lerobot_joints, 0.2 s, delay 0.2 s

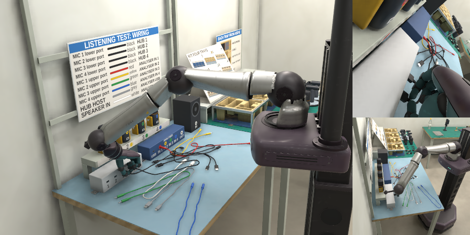R joints 5 88 36 45 111 -92 -43, 625 -21 33, -16 -3 -99, -29 -95 8, 0, tips 16 38 106, 19 55 107, 7 43 68, -10 41 60, -22 40 55. Torso joints 774. Base. Camera 92 1106 729, 27 -90 -35, -96 -27 -4
{"j1.pos": 4.6, "j2.pos": 87.8, "j3.pos": 36.3, "j4.pos": 45.0, "j5.pos": 110.8, "j6.pos": -92.3, "j7.pos": -43.1, "grip.pos": 0, "thumb_x.pos": 16.0, "thumb_y.pos": 38.0, "thumb_z.pos": 106.4, "index_x.pos": 18.9, "index_y.pos": 54.5, "index_z.pos": 107.0, "middle_x.pos": 6.6, "middle_y.pos": 43.3, "middle_z.pos": 68.2, "ring_x.pos": -9.7, "ring_y.pos": 41.0, "ring_z.pos": 60.5, "little_x.pos": -21.5, "little_y.pos": 40.2, "little_z.pos": 55.1, "t1.pos": 773.6, "forward.pos": 0.0, "left.pos": 0.0, "turn_left.pos": 0.0}

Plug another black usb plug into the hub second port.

{"j1.pos": 4.7, "j2.pos": 87.6, "j3.pos": 36.4, "j4.pos": 45.2, "j5.pos": 110.8, "j6.pos": -92.4, "j7.pos": -43.2, "grip.pos": 6, "thumb_x.pos": 18.0, "thumb_y.pos": 31.9, "thumb_z.pos": 106.4, "index_x.pos": 17.8, "index_y.pos": 62.7, "index_z.pos": 107.8, "middle_x.pos": 6.6, "middle_y.pos": 43.6, "middle_z.pos": 73.0, "ring_x.pos": -9.6, "ring_y.pos": 39.8, "ring_z.pos": 66.5, "little_x.pos": -21.7, "little_y.pos": 40.0, "little_z.pos": 58.2, "t1.pos": 773.7, "forward.pos": 0.0, "left.pos": 0.0, "turn_left.pos": 0.0}
